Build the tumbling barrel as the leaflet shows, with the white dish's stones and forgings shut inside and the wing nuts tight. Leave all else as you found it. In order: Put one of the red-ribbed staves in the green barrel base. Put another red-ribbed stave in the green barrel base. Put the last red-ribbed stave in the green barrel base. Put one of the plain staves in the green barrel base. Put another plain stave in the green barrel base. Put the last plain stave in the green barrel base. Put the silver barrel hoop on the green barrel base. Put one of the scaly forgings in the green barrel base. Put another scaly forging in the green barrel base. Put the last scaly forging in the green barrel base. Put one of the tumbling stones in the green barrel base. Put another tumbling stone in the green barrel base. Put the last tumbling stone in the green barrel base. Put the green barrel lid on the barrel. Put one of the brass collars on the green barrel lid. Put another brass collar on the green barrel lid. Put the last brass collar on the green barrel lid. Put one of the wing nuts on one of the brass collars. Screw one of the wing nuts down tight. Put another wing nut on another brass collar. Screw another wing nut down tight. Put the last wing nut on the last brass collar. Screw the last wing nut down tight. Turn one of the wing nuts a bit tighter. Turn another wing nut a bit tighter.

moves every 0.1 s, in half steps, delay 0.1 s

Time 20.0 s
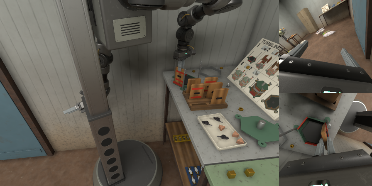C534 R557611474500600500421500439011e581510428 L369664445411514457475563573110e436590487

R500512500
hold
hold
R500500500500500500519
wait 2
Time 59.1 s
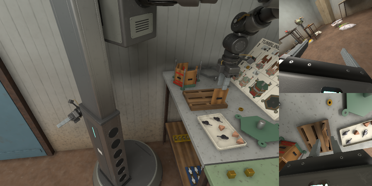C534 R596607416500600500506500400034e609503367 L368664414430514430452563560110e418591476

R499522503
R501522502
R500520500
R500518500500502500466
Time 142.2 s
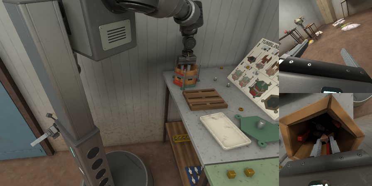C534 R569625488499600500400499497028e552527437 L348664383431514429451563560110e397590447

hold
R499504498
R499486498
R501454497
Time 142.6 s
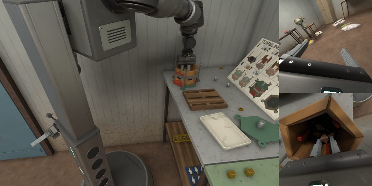C534 R568625487499600500400499497029e554526436 L348664384431514429451563560110e397590447

R504420491e561438474
R513414470500494500500
R523424446500488500509
R539452420500482500500
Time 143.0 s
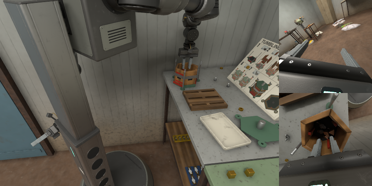C534 R570611484500600500400500495029e564517431 L348664384431514429451563560110e398591446

R552476399500478500500
R560496383498476501500
R560506376499474503500
R559512375499474503500e555488391
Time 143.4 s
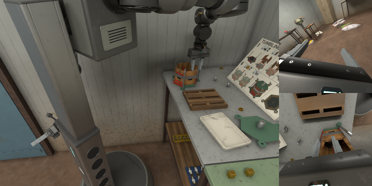C534 R580607463501600500402501480038e580511412 L348664384431514429451563560110e398591446

R559516377500474500500
R558518380500474500500
R559522377498474501500
R560520379500474500500
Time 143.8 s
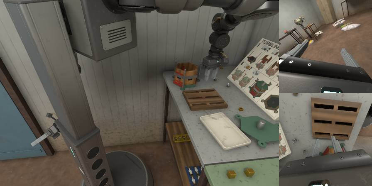C534 R594611435500600500409500459038e590510383 L348664384431514429451563560110e397590446

R561520378500474500500e514492397
R559518377500478500500e508490402
R558518380500484500500e503494410
R560520379500490500500e498498412
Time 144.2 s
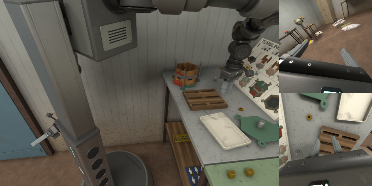C534 R606614410500600500416500446038e592508363 L348664384431514429451563560110e398591446

R558520380e495498423
R559518382500498500500e492504427
R558520380e490504435
R551518393
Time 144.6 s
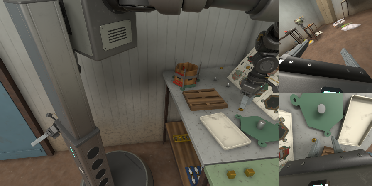C534 R618619385499600500418500443038e591509348 L348664384431514429451563560110e398591446

R544516410
R532514437
R520508462
R508504482
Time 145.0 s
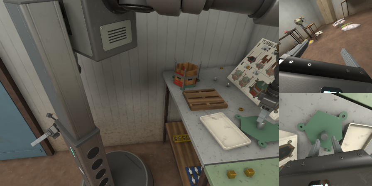C534 R625622371499600500418500443038e589510342 L348664384431514429451563560110e397590446

hold
hold
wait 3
R499500503
hold
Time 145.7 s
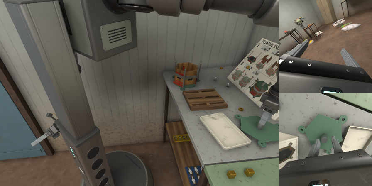C534 R625622370500600500417500444038e589510342 L348664384431514429451563560110e397590446

hold
hold
R501502506
R503506510
R503508510
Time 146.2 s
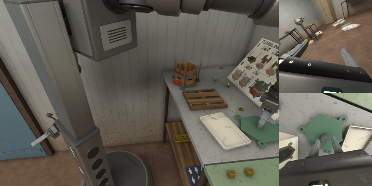C534 R625622371500600500418500443038e589511343 L348664384431514429451563560110e397590446

R501510506
R500516504
R499524503
R498530501
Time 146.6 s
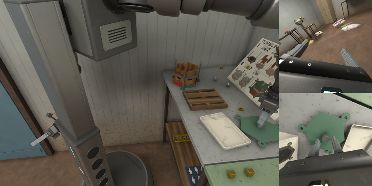C534 R625625372500600500417500444038e590513345 L348664384431514429451563560110e397590446

R500532500
R500528500
R500522500499500498462
R500512500
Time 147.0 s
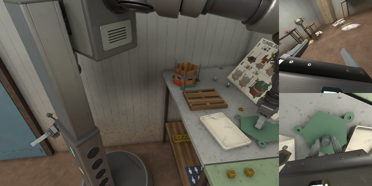C534 R625631373499600500418500443038e589517348 L348664384431514429451563560110e397590446

hold
R500500500
hold
hold
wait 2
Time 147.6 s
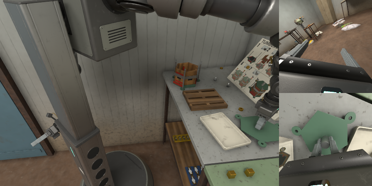C534 R625632372500600500418500443025e589517348 L348664384431514429451563560110e398590446

R501486502
R500472504
R494448515
R482432530
R469422556500498500500
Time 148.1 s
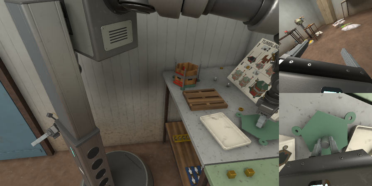C534 R625627374500600500417500444025e590512346 L349664384431514429451563560110e398591446

R458428577e509460513
R449442598e511472533
R443456608e511480549
R441458614503498501500e511484558
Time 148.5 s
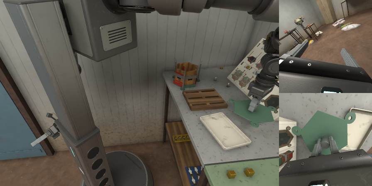C534 R616615390500600499418500443025e592507351 L348664384431514429451563560110e397590446

R440458612e511486571
R441458609500498500500e506488574
R438458613e504490587
R442460611500498500500e499488587
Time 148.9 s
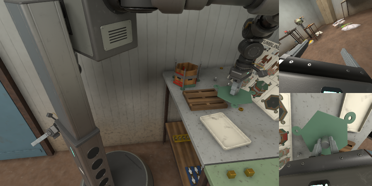C534 R605608413500600499418500442025e593504366 L349664384431514429451563560110e397590446

R441460614e495486591
R441460609500498500500e490486594
R440458612502498499500e484486597
R442458611502496499500e478484598
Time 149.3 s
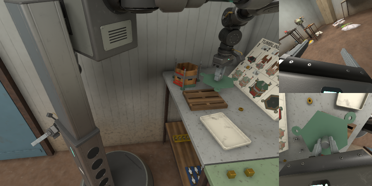C534 R595602433500600499419499442025e592503380 L349664384431514429451563560110e398591447

R440460612e472484604
R440466608e466488605
R439470610e457492605
R440476612500498500500e447496604
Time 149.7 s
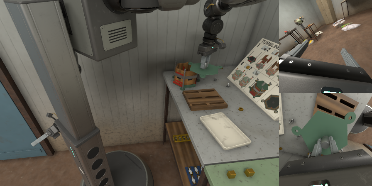C534 R581595458500600499420499440025e584500406 L348664384431514429451563560110e397590446

R440484612e436500605
R445490600502498499500e437502598
R454492587e440502583
R465492562e448502560
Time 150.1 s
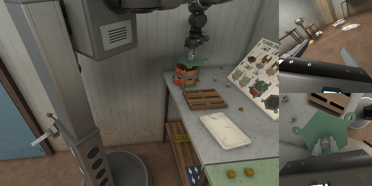C534 R570593480500600499420499439025e571501426 L348664384431514429451563560110e397590446

R477494537e465502540 Le500502500
R492492514e485498519
Re496494505 Le502504499
hold
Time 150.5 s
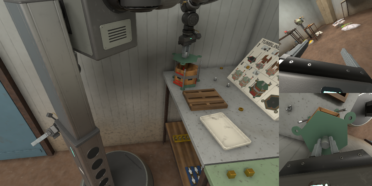C534 R566593488500600500420500439025e566501431 L348664384431514429451563560110e397589446

hold
hold
hold
hold
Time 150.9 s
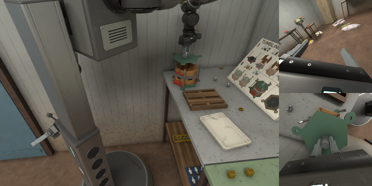C534 R567593488500600500421500439025e566501431 L349664384431514429451563560110e397590446

hold
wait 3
R496492497
hold
R498492496
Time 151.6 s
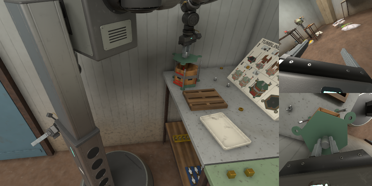C534 R566593488500600500421500439025e567501431 L348664384431514429451563560110e397590446

hold
hold
R503496494
R507500487498498501500
